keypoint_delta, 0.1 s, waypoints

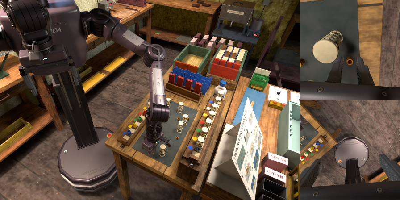R -286 369 464, 0 100 0, -90 0 -43, 110. L 27 841 531, 0 100 0, -62 0 -78, 24. Base. Camera 864, 1 68 74, 100 -2 0

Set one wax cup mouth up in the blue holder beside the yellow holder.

R500500500500500500500500500 L500504500509499511491499487 B500500499
